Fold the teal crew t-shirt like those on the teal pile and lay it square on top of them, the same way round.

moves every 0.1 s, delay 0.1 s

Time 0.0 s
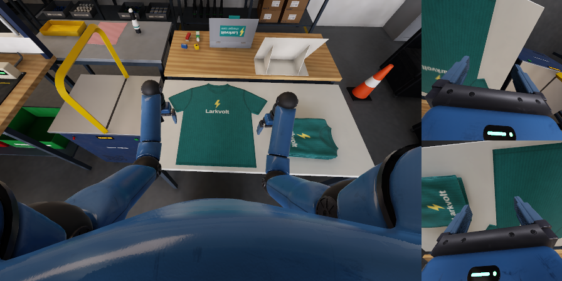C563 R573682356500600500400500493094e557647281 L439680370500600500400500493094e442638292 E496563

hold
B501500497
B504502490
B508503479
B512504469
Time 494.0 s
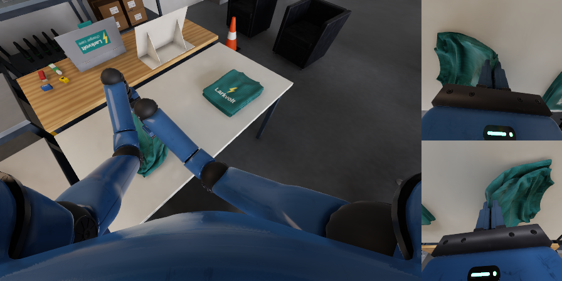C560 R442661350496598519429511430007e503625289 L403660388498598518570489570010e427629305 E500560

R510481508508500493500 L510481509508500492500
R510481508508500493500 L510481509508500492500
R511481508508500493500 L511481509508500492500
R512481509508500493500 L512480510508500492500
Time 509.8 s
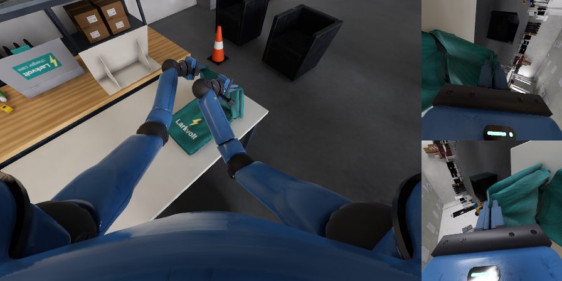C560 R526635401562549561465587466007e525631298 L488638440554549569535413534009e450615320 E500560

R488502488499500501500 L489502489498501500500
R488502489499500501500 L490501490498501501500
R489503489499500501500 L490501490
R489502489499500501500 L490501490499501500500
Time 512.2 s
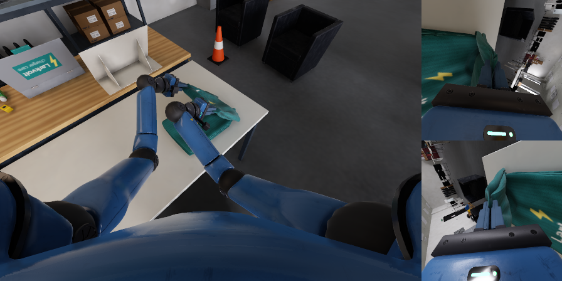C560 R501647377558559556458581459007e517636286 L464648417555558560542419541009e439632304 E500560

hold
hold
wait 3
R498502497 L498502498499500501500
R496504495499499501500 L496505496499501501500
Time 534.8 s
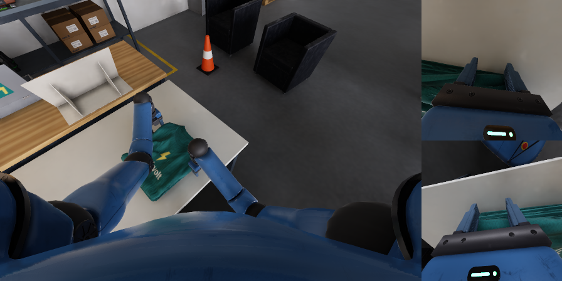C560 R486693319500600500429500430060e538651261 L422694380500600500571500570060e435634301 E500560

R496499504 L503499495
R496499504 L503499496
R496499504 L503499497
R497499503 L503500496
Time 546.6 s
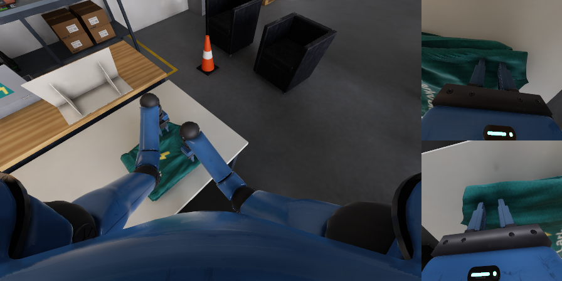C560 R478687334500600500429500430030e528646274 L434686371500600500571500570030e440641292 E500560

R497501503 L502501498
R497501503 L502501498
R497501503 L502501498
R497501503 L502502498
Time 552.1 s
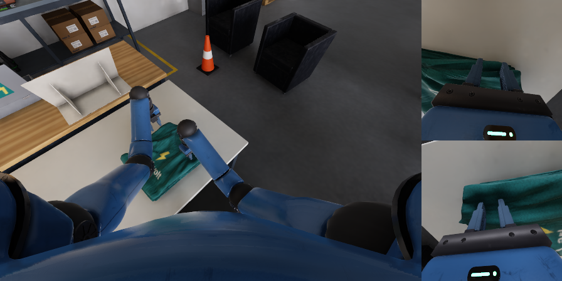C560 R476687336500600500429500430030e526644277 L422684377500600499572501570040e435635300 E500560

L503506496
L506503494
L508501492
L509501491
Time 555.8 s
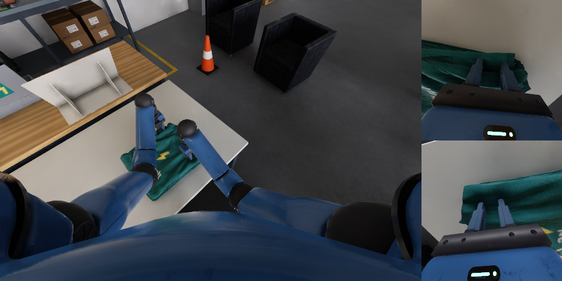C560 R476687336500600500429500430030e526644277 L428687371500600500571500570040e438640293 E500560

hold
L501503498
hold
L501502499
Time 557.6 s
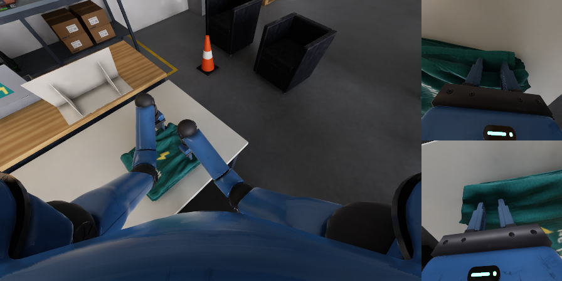C560 R476687336500600500429500430030e526644277 L428686371500600499572500570040e438640293 E500560

L494495506
L494495507
L494495506
L494496505
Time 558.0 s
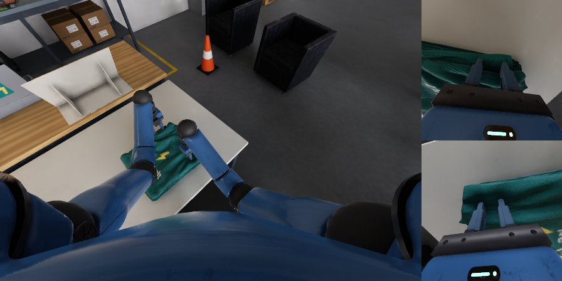C560 R476687336500600500429500430030e526644277 L426684373500600499572501570040e437638296 E500560

L495495505
L496495505
L496496504
hold
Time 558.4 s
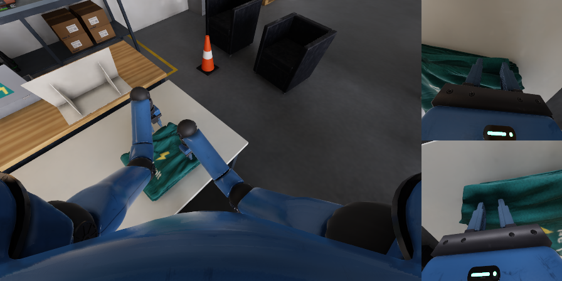C560 R476687336500600500429500430030e526644277 L424682375500600499572501570040e436637298 E500560

hold
hold
hold
L500500501
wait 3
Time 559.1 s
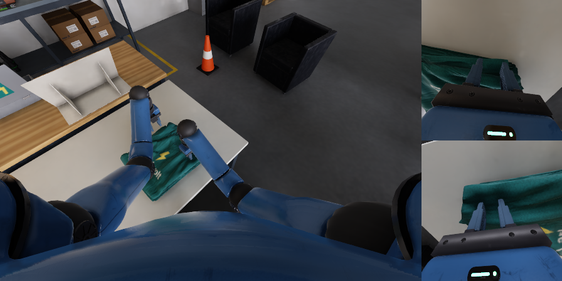C560 R476687336500600500429500430030e526644277 L423681376500600499572501570040e436636299 E500560

hold
L501496500500500500515
L502492499
L503491499
L504492499501500500500
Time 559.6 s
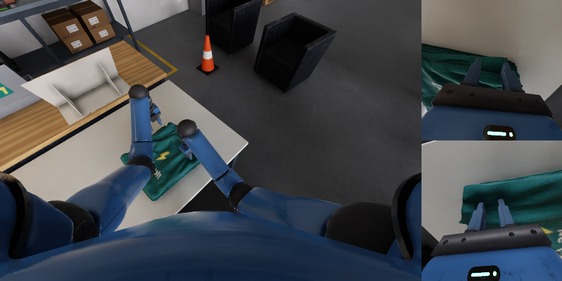C560 R476687336500600500429500430030e526644277 L424679376500600499572501570053e436636299 E500560

L505493498
L505494497
L506496497
L508497496
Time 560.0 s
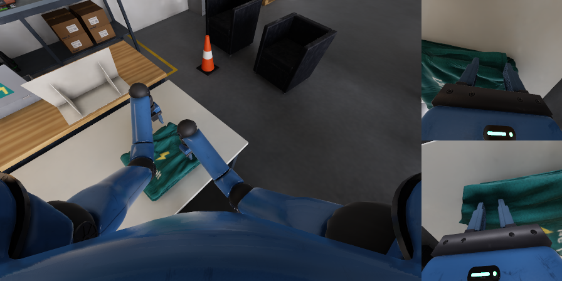C560 R476687336500600500429500430030e526644277 L426676375500600500572500570055e437637298 E500560

L509497495
L510498495
L511498495
L511499495
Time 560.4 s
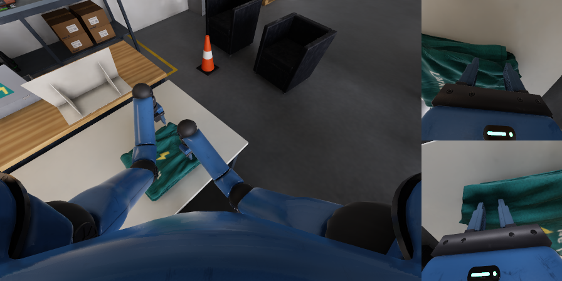C560 R476687336500600500429500430030e526644277 L430675372500600500572500570055e438638296 E500560

L510502494
L510504494
L508506495
L506509497
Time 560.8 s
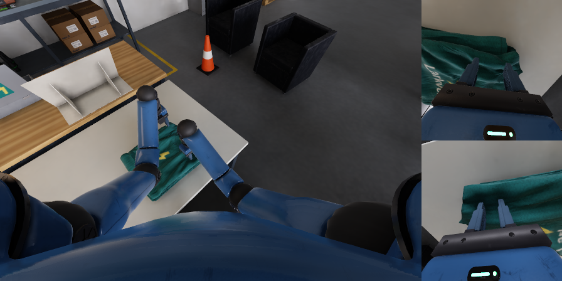C560 R476687336500600500429500430030e526644277 L435676370500600500572500570055e440640294 E500560

L504510499
L501510500
L498511501
L497510502
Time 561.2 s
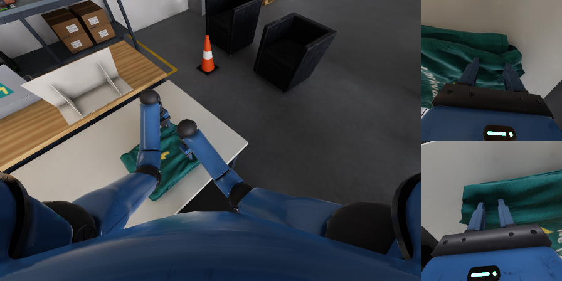C560 R476687336500600500429500430030e526644277 L436680369500600500572500570055e441641292 E500560

L497509503
L497507504
L496506504
L496505505
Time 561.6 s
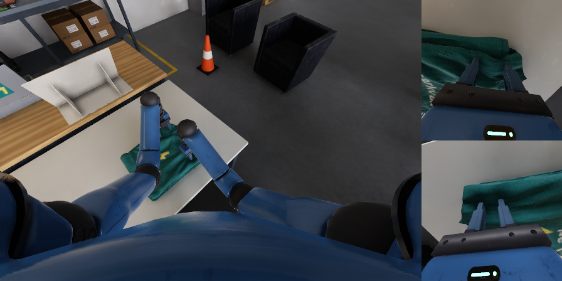C560 R476687336500600500429500430030e526644277 L435684370500600500572500570055e441641292 E500560

L497504503
hold
hold
hold
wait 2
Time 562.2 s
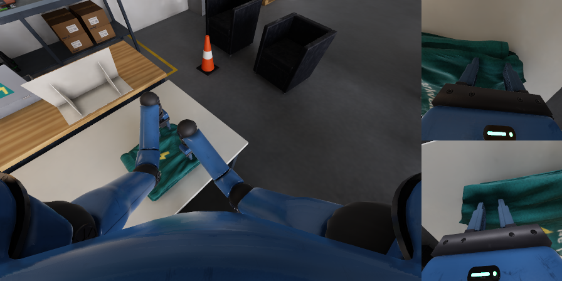C560 R475687336500600500429500430030e526644277 L434685372500600500572500570055e440640293 E500560

R499498501 L499498500
R499494501 L499495500
R499492501501500501500 L500493500
R500492501 L500492500
R501492500501500501500 L500492501501499500500
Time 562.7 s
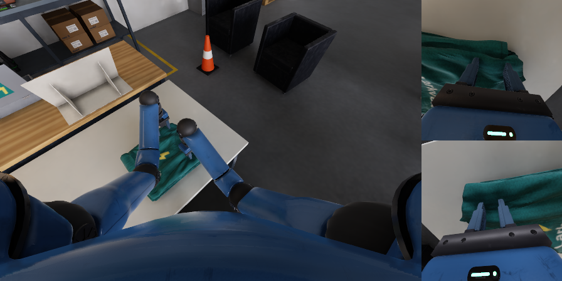C560 R475684336499600501429500430030e526644276 L434683371500600500572500570055e440640293 E500560

R500491500 L499492501
R500491500501500501500 L499491500
R500491500501500501500 L499491500501500499500
L500495500
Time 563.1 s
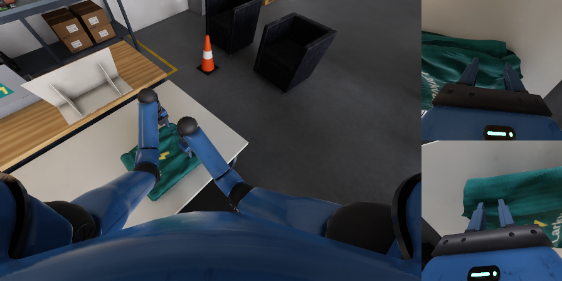C560 R475681337498600502429500430030e526644277 L434679372500600501571499570055e440640294 E500560

hold
R500500500
hold
R500499500501501500540 L500499500500500501525
R501495500501501501540 L499495500
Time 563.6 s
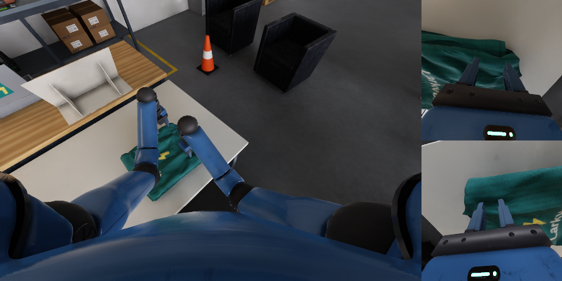C560 R476680337498600502429500430030e526644276 L434678372501600502571498570055e440640293 E500560

R502491500502500502540 L499491500501501501500
R504490501503501502540 L495490500502500500500
R506491502503502502540 L490491500502498500500
R508491504503502502539 L484491499503497500500
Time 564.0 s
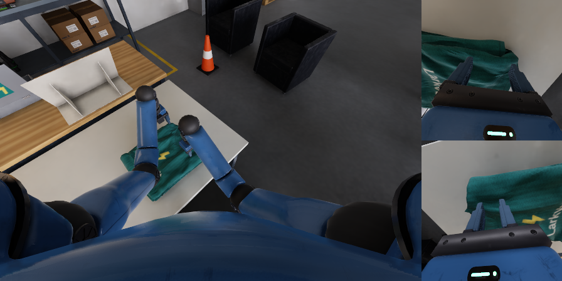C560 R476676337495600506428501431041e527645275 L433675372500600503571498570080e440640293 E500560

R510491506503502502500 L480490499503496500500
R513492507503502502500 L476490498503495500500
R516492508504503501500 L472490497504494500500
R517492509504504501500 L470491496504494500500
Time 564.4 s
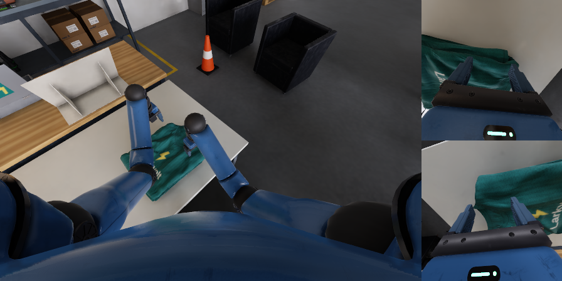C560 R481673339492599511426501433080e530646275 L424671371499600508567494574080e437640293 E500560

R518492510503504501500 L469492495503493500500
R518493510503504501500 L468493492503493500500
R519494510502504500500 L467493490502493501500
R521493511501505500500 L463494487502491501500
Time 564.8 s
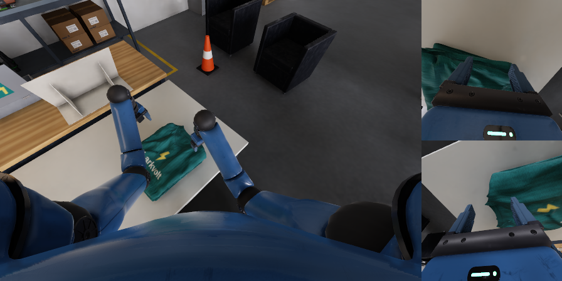C560 R489669344491598516422503438080e533647274 L410667369499599513559490580080e431641290 E500560

R522493513501505500500 L459494484502490501500
R524494514502505500500 L455494480501490501500
R525495514502506500500 L454494477501489502500
R524496513501506500500 L455495476501489502500
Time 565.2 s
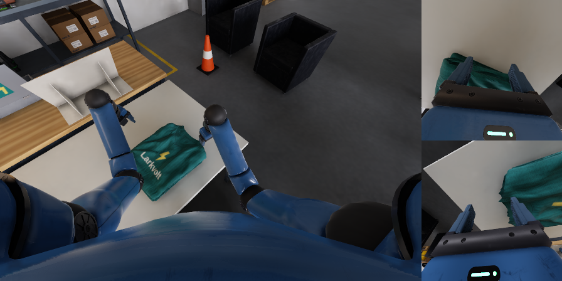C560 R499666349492598519417504444080e536647276 L392665362496599515547489588080e425641287 E500560

R523496512501506500500 L457497475501489501500
R522497511501506500500 L461498474501490500500
R521497510501505500500 L466499474500490500500
R519498509501504500500 L469499475500491501500
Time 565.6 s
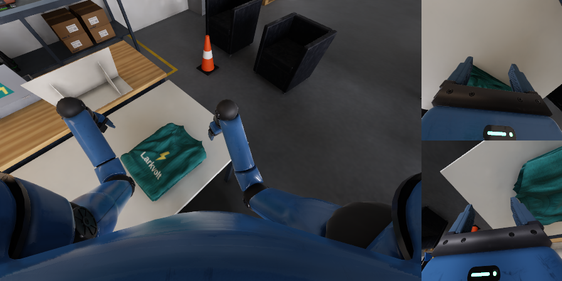C560 R509665355494598521412505452080e539647278 L373663351492598516532487594080e419642283 E500560

R517498508501504500500 L471500475500491501500
R517498507501505500500 L472500476500491500500
R516498507501504500500 L473499477500491500500
R515499507500504500500 L474499478500492501500
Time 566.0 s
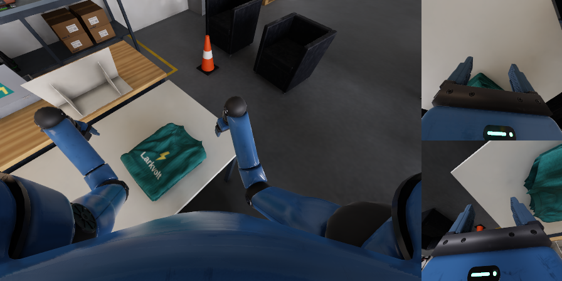C560 R517664359495597523409505458080e541646279 L360663340489598515518487597080e414642278 E500560

R514499506500504500500 L475500479500493501500
R513499505501503499500 L477500480500493500500
R512499505501503499500 L479499480500493500500
R511499504501503500500 L481499481500493501500
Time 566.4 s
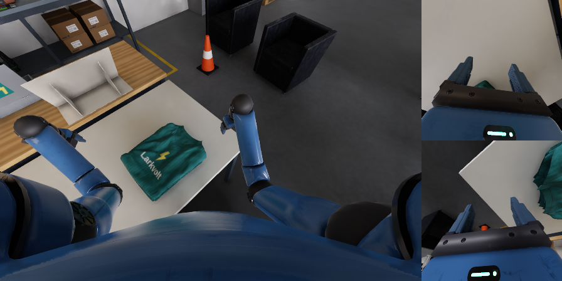C560 R524664361496597524407506463080e543646280 L348663330487598514506487599080e410641275 E500560

R510499504 L482500483500493501500
R510500504500502500500 L483500484500494500500
R508500503500503500500 L485499486500495500500
R504500501 L491499492
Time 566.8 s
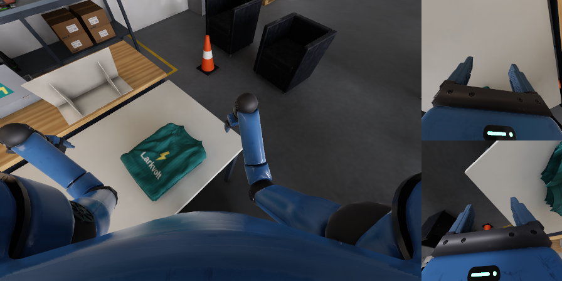C560 R528663363497597524406506467080e545646281 L340663322486598513496487599080e407641273 E500560

R502499500
hold
hold
R500500500
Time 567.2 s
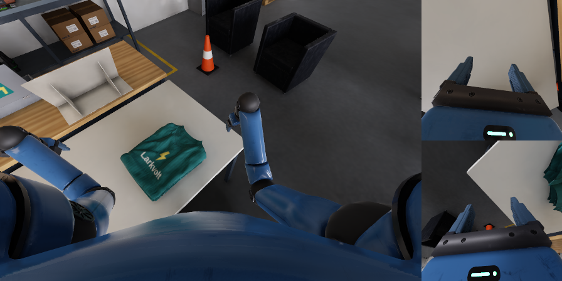C560 R530663364498597525405506468080e545646281 L338663320485598512494487599080e406640272 E500560

hold
R497501496500499500475
R493501490500497500500
R490502485499496500500
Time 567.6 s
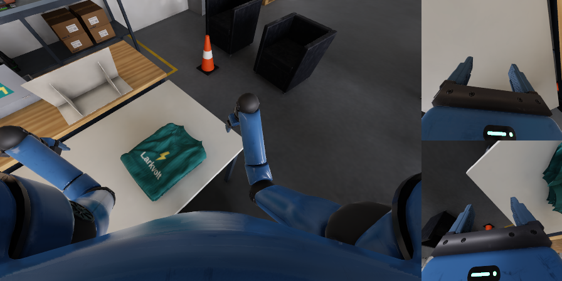C560 R529664362497597525406506467080e545646280 L338663320485598512494487599080e406641272 E500560

R488503483498496499500
R488504482498496499500
R487504482498495499500
R486505482498495499500
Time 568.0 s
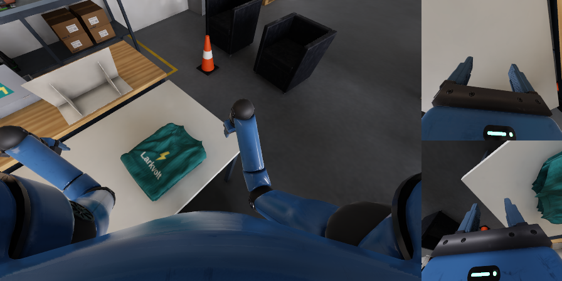C560 R523665355497597522408506461055e544648276 L338663320485598512494487599080e406641272 E500560

R486506481498495500500
R486507481498495500500
R485508480498495499500
R484508480498495499500
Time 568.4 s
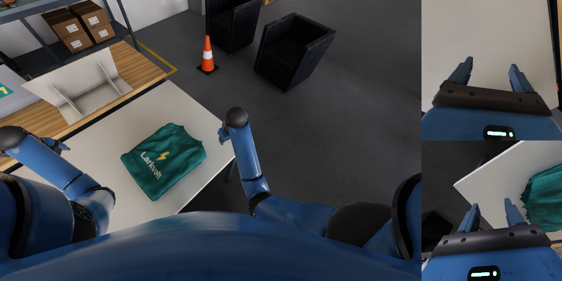C560 R517668347496598519412506454055e543649271 L338663320485598512494487599080e406641272 E500560

R484509481497494500500
R484509481497494500500
R484510481497495499500
R484511481497495499500
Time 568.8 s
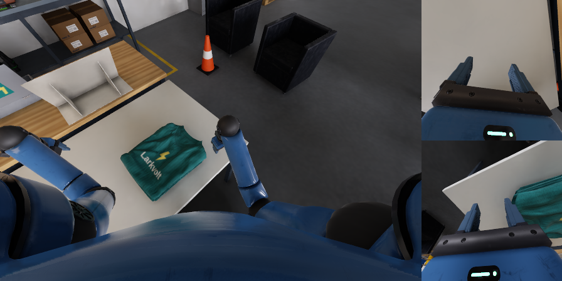C560 R510672338496599515416505446055e543651266 L338663320485598512494487599080e406641272 E500560

R484511481496495500500
R484511481496495500500
R485511482496495499500
R485512483496495499500
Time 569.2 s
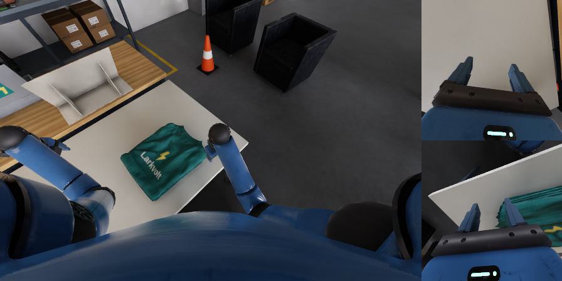C560 R503677330496600509420503439055e543651262 L338663320485598512494487599080e406641272 E500560

R486513484497495499500
R486514485497495498500
R485516486496495498500
R486516489497495499500
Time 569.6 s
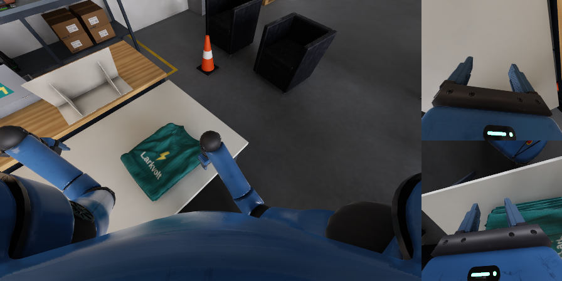C560 R496684323499600504426502433055e542652260 L338663320485598512494487599080e406641272 E500560

R487515491498496499500
R487512496498498499500
R487509503
R489506506
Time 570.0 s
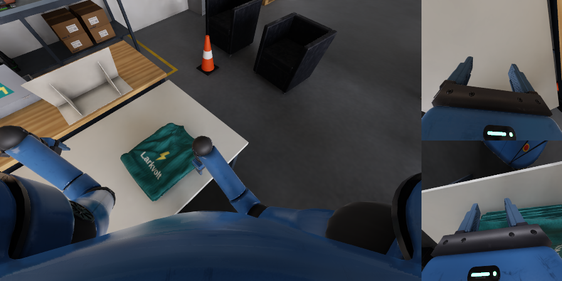C560 R490690320501600500429501430055e540651260 L338663320485598512494487599080e406641272 E500560

hold
hold
hold
hold
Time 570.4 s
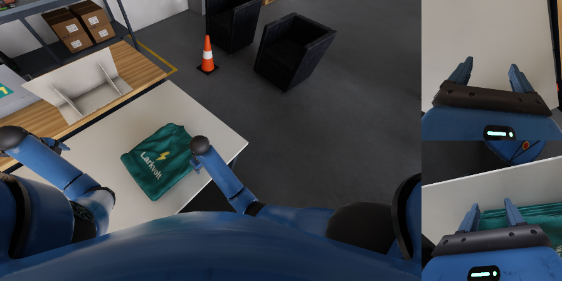C560 R488691321500600500429500430055e538651262 L338663320485598512494487599080e406641272 E500560

hold
R499499501
R497499503
R497499503
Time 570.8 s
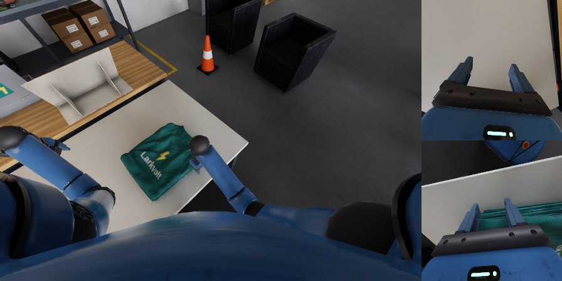C560 R488691322500600500429500430055e538651262 L338663320485598512494487599080e406641272 E500560

R497498503500500501500
R497498503
R497498503
R497496503
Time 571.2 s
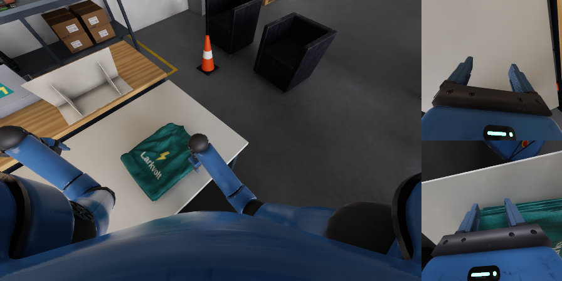C560 R486690323499600500429500430055e537650263 L338663320485598512494487599080e406641272 E500560

R498495502
R498495502
R498495502
R498495502
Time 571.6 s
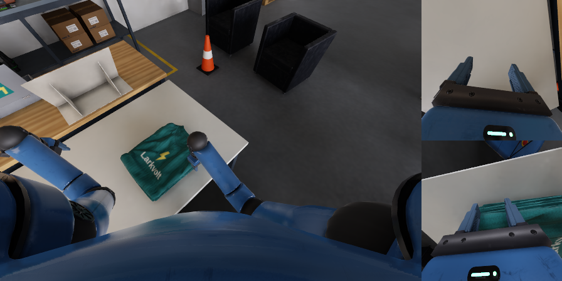C560 R485688324499600500429500430055e536650265 L338663320485598512494487599080e406641272 E500560

R497497503
R497499503
R496500503
R496499504
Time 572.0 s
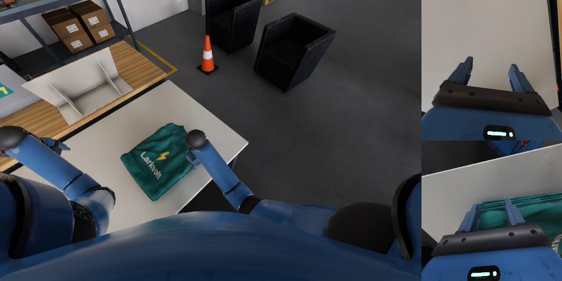C560 R484687325499600500429500430055e535649266 L338663320485598512494487599080e406641272 E500560

R496499504
R496500504
R496500504
R497500504
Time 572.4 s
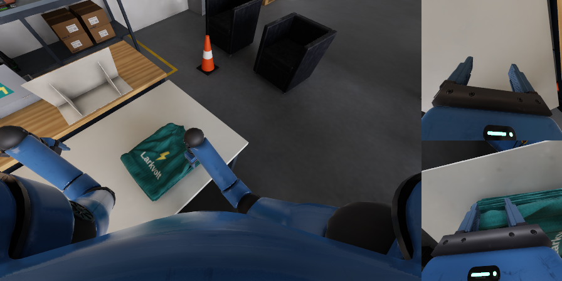C560 R482687327499600500429500430055e533648268 L338663320485598512494487599080e406641272 E500560

R497500504
R497500503
R497500503
hold
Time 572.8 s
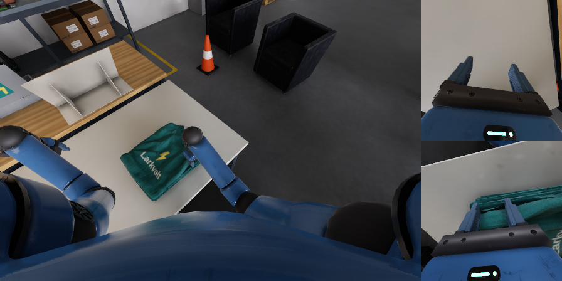C560 R481687329499600500429500430055e532648270 L338663320485598512494487599080e406641272 E500560

hold
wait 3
R500497499
R501494498499500499500
R502494497
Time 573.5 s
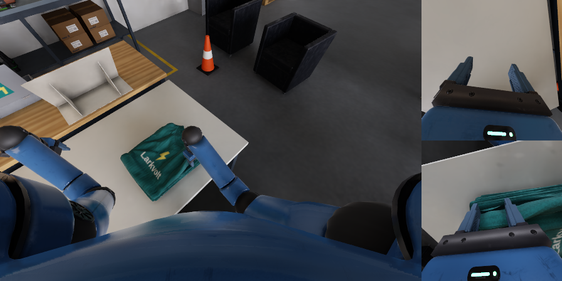C560 R480687329499600500429500430055e531648270 L338663320485598512494487599080e406641272 E500560

R503494496500500500500
R505495495501500501500
R506495494501500501500
R506495494501500501500
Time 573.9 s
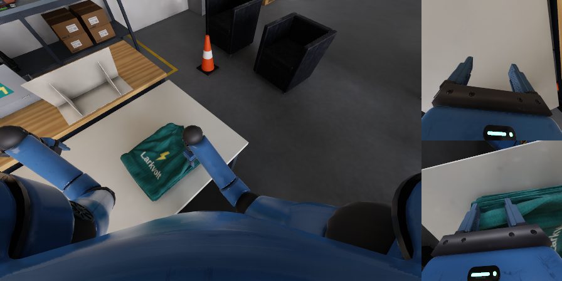C560 R482684327499600500429500430055e532648269 L338663320485598512494487599080e406641272 E500560

R505494495501500501500
R505494496501500501500
R504494497502500502500
R503495497502500502500
